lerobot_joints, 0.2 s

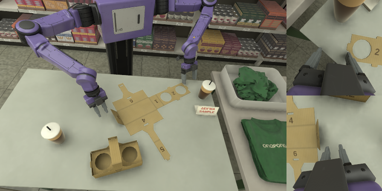R joints 106 67 63 107 -79 -67 45, 551 -307 56, 35 10 -93, 25 -97 -1, 30. L joints 112 67 48 123 -102 -67 91, 495 285 17, 42 5 -91, 12 -99 0, 80. Torso joints 689. Base. Camera 981 -317 767, -51 28 -81, 40 91 7
{"right_j1.pos": 106.0, "right_j2.pos": 67.4, "right_j3.pos": 62.6, "right_j4.pos": 107.0, "right_j5.pos": -79.0, "right_j6.pos": -66.7, "right_j7.pos": 45.4, "right_grip.pos": 32, "left_j1.pos": 112.1, "left_j2.pos": 67.0, "left_j3.pos": 48.0, "left_j4.pos": 122.7, "left_j5.pos": -102.2, "left_j6.pos": -66.9, "left_j7.pos": 90.8, "left_grip.pos": 85, "t1.pos": 689.0, "forward.pos": 0.0, "left.pos": 0.0, "turn_left.pos": 0.0}

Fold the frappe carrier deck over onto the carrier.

{"right_j1.pos": 105.3, "right_j2.pos": 72.2, "right_j3.pos": 62.5, "right_j4.pos": 111.7, "right_j5.pos": -78.9, "right_j6.pos": -63.3, "right_j7.pos": 33.6, "right_grip.pos": 32, "left_j1.pos": 111.9, "left_j2.pos": 66.5, "left_j3.pos": 48.0, "left_j4.pos": 122.4, "left_j5.pos": -102.4, "left_j6.pos": -66.8, "left_j7.pos": 91.2, "left_grip.pos": 85, "t1.pos": 689.0, "forward.pos": 0.0, "left.pos": 0.0, "turn_left.pos": 0.0}
